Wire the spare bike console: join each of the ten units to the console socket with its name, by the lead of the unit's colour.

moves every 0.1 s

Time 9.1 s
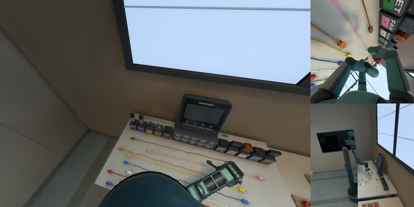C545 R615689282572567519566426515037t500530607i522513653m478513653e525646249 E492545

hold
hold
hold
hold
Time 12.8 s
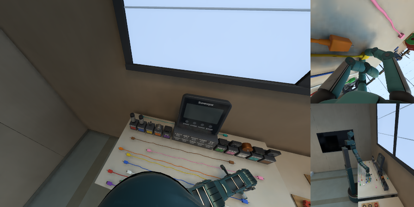C545 R630709266560579485576438480025t500530606i514508650m485508650e549632254 E492545

hold
hold
R499483500500497500500
R494467502500493500500
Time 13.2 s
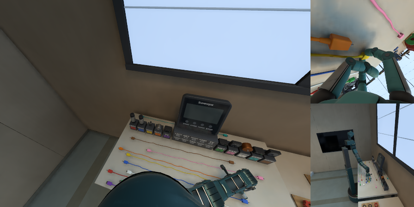C545 R630707266560579486576438481025t500529607i514508650m485508650e547633253 E492545

R481466508500489500500
R467475516500485499500
R460485521500483499500
R457492523500482499500
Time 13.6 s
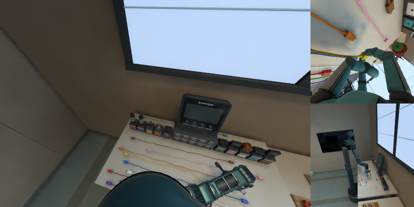C545 R619695272562578499578438496025t500530606i514508650m485508650e534642251 E492545

R457496523500482500500
R458498522500482500500
R459499522500482499500
R459500522500482499500
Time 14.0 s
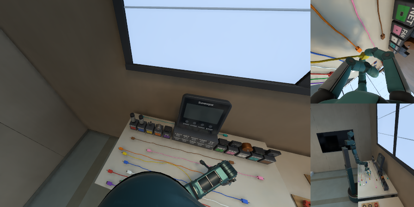C545 R600694282561578516576437517025t500529607i514508650m485508650e519648249 E492545

R458500523500482500500
R458500523500482500500
R459500522500482500500
R459500521500483500500
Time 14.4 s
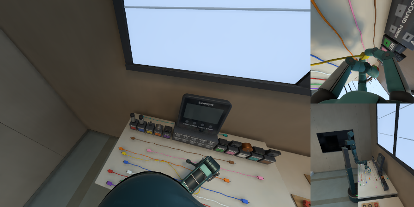C545 R582694293555577531568437537025t500530606i514508650m485508650e508650246 E492545

R459501521501483500500
R459501522501482500500
R459501522500482499500
R459502522500482499500
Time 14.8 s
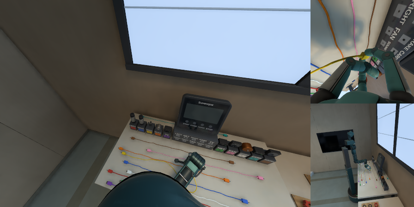C545 R564694303546577544555436553025t500529607i514508650m485508650e500651241 E492545

R460503523501482500500
R461504525501482500500
R462505526500482500500
R465507527500482500500
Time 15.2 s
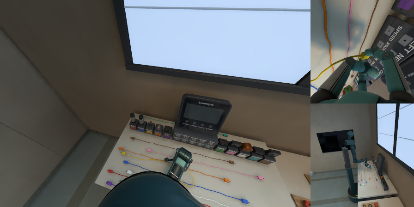C545 R546696314533576555539435566025t500530606i514508650m485508650e497651239 E492545

R474510532500483500500
R485512534500485500500
R496512531501490500500
R503510525501494500500
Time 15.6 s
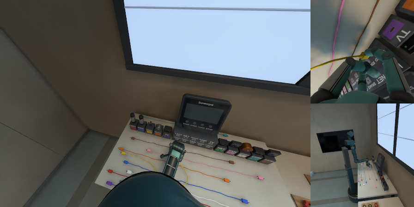C545 R538701327522576561524435572025t500529607i514508650m485508650e501651246 E492545

R504505514
R501501504
hold
hold
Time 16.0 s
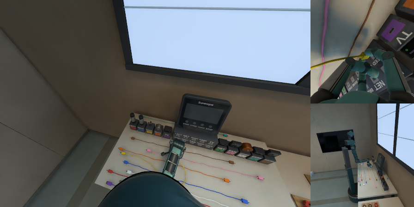C545 R539702331520576562522435573025t500530606i514508650m485508650e502650249 E492545

hold
hold
R503501506
R505500512499500501500
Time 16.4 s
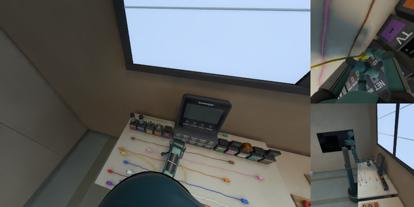C545 R539702332520576562522435573025t500529607i514508650m485508650e502650250 E492545

R505500515
R504500514
R502500509
hold
